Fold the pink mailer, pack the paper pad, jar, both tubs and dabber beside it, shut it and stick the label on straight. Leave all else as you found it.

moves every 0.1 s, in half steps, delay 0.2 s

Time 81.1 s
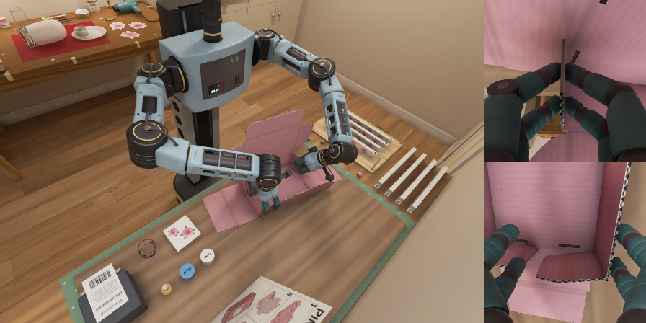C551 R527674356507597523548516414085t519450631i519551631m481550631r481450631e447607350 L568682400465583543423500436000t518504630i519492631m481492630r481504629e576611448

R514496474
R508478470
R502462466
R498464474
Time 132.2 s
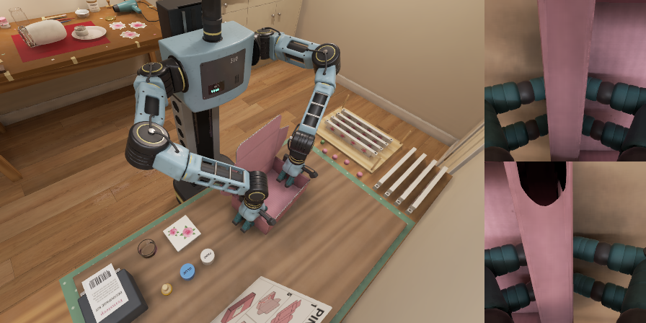C551 R517694344500600500431500428004t518489607i519509606m481510606r481490607e447608350 L559693388501600500433501426004t519511606i519490606m481490606r481510606e578600450

R560500554500516500500 L582500526500518500500
R550502544500512500500t500502498i500496497m500496497r500505496 L566502520500514500500t500498499i500504498m500504498r500495497
R534502528t500501500i500499500m500499500r500501500 L540500512500510500500t500499500i500501500m500501500r500499500
R518494514t500498500i500502500m500502500r500498500 L516494504t500502500i500498500m500498500r500502500
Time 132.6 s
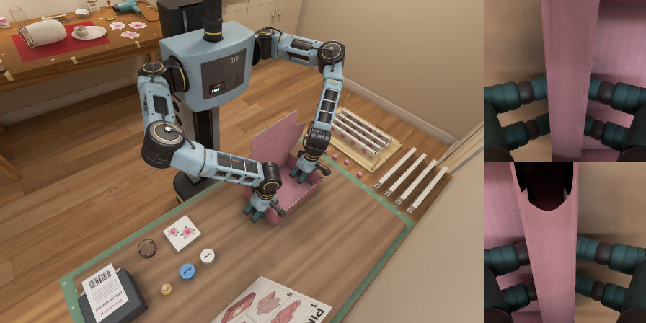C551 R527693352500600500425500434004t519489607i519509606m481510606r481490607e455609352 L573693392500600500426500433005t519511606i519490606m481490606r481510606e584600457

R508484506t500496500i500503500m500503500r500496500 L502486500t500504500i500496500m500496500r500504500
R502464502t500499499i500500499m500500499r500499499e502478500 L498464498t500501499i500500499m500500499r500501499e500498498
R502424500t500498500i500501499m500502499r500498500 L498424498t500502500i500499499m500499499r500502500e498460508
R502388498t500489503i500512502m500512502r500489502 L500388500t500511502i500489501m500489501r500511502
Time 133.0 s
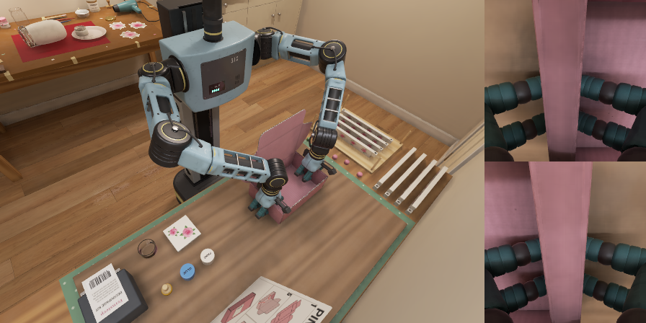C551 R531692354500600500423500436010t519486607i519513607m481513608r481487607e459609353 L576692393500600500424500435011t519513607i519486607m481486607r481513607e585600460

R502364498t500487505i500518505m500517504r500486505 L502366500t500513504i500484504m500484504r500514504
R500376498m500514504r500488504 L500378500t500511504i500485505r500512504
R500418498i500507503m500506503 L500418500i500493504m500493503
Ri500501501m500501501 Li500498502m500498502
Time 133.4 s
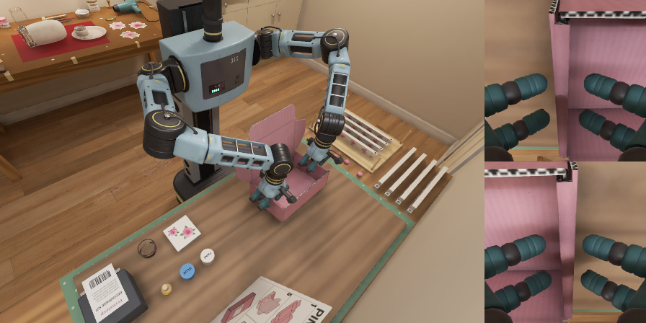C551 R531674354500600500423500436032t519476610i519524610m481525610r481477610e457601353 L577674392500600499424499435032t519524610i519476609m481476609r481522609e585592463

Rt500499500 L500488500t500501501m500499501r500502501
hold
hold
hold
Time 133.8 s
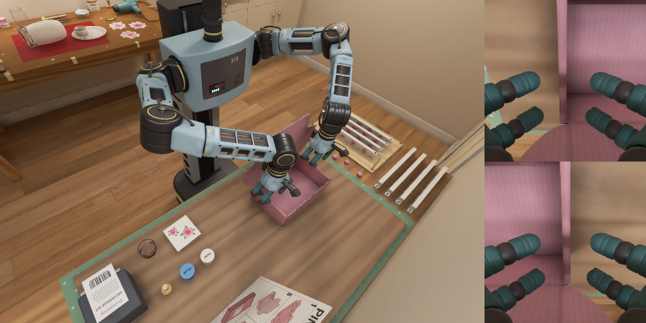C551 R532667354500600500423500436038t519473612i519527612m481527612r481473611e456597353 L577666392500600500424499435038t519527612i519472612m481473612r481527611e585588465

hold
R496498500
L500500504
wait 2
R498500502
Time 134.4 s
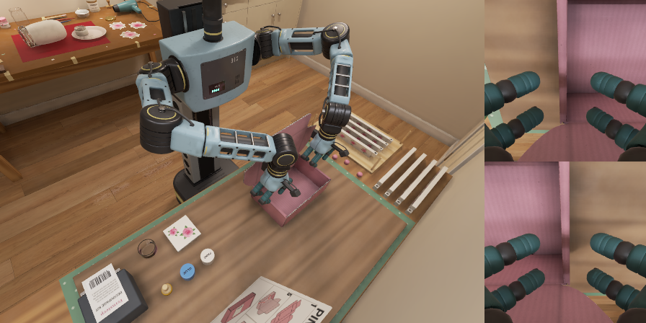C551 R531667354500600500423500436038t519473612i519527612m481527612r481473611e456596353 L577666392500600500424500435039t519527612i519472612m481473612r481527612e585588465

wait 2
Lt500501501i500499501m500499501r500501501
Lt500508509i500492509m500492509r500508509
L498498502t500521517i500479517m500479517r500521517
Lt500529517i500472518m500472518r500528518
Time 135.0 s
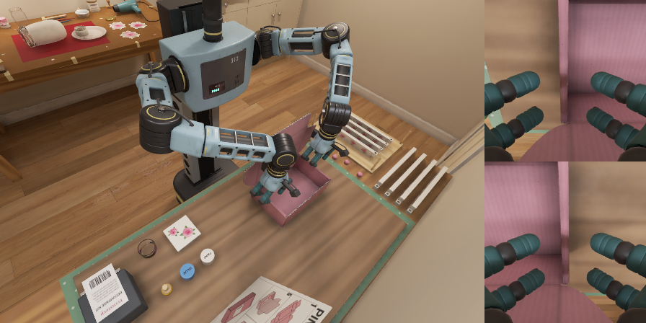C551 R531667354500600500423500436038t519473612i519527612m481527612r481473611e456596353 L577666392500600500424500435040t519528613i519472612m481472612r481528612e585588465

Lt500527510i500471511m500471511r500530511
hold
Lt500509500i500488500m500488500r500512500
Li500495500m500495500
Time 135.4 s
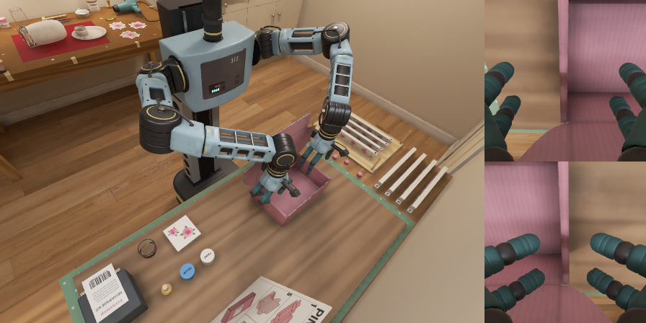C551 R531667354500600500423500436038t519473612i519527612m481527612r481473611e456596353 L577666392500600500424500435102t519560631i519442631m481442631r481559631e585588465

Lr500502500
Rt500499501i500501501m500501501r500498501
Rt500492509i500508509m500508509r500491509
Rt500479517i500521517m500521517r500478517
Rt500471518i500528518m500528518r500472518
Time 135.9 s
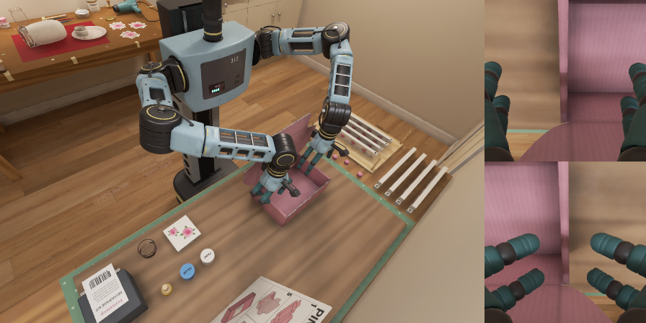C551 R531667354500600500423500436040t519472612i519528612m481528612r481472612e456596353 L577666392500600500424500435112t519566631i519434631m481434631r481566631e585588465

Rt500473510i500530511m500530511r500471511
Rt500484504
Rt500491500i500512501m500512501r500488501
Ri500505500m500505500r500495500
